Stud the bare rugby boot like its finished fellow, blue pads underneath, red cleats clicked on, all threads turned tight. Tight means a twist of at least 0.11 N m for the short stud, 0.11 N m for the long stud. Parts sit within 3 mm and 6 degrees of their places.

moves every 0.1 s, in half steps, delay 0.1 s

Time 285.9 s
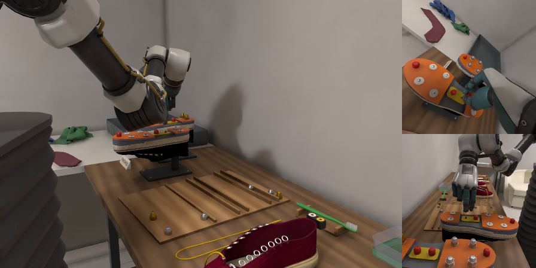C514 R469554531500600500455500589005t516536624i523550625m506560625r490542558l478541552e466527435

R501504498
R501514498
R501520498
R498520499
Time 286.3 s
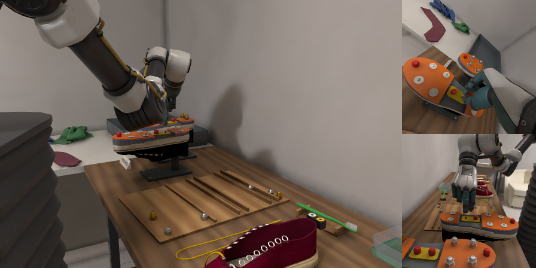C514 R469556531500600500455500589004t516536624i523549624m506560625r490542557l478542551e466527435

R497516497
R497510497
R499506497
R499506497
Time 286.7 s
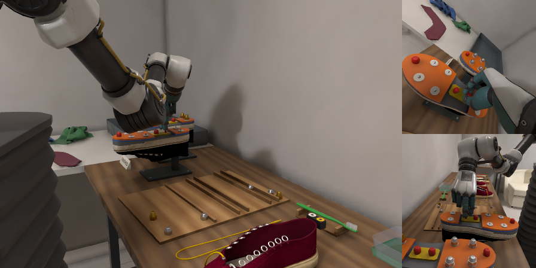C514 R469560531500600500455500589004t516536624i523549624m506560625r490542557l478542551e465528434

hold
Rt499507498m500493498r499501499
Rt499508497
Rt499509497i499499500m500492497
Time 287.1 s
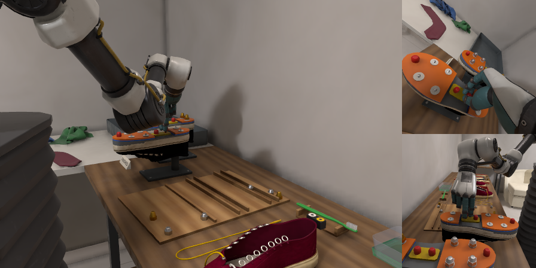C514 R469560531500600500455500589004t516536624i523549624m506560625r490542557l478542551e465528434

Rt499510497
R496500499
hold
R496500499
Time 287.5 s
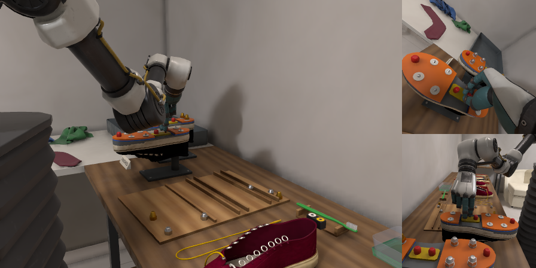C514 R469560531500600500455500589003t516537624i522549624m507560625r490543556l478542551e465528435

R494500498
R495500496
R496500494
R500500494
